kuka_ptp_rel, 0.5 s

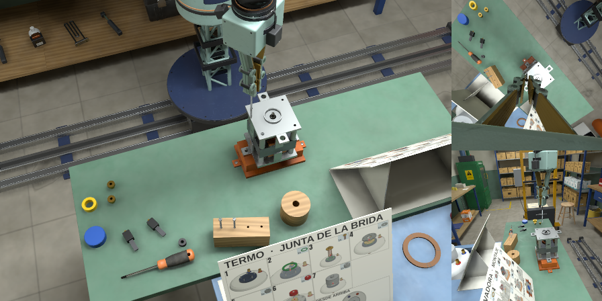R joints 8 33 96 0 50 -47, 815 -113 367, 2 0 -100, -63 78 -1, 7. Torso joints 235. Base. Camera 1534 -377 1286, -52 14 -85, 30 95 -3

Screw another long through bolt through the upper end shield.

PTP_REL {A1 -0.60, A2 -3.06, A3 5.76, A4 0.30, A5 -2.63, A6 -18.50}
GRIP(0.0)
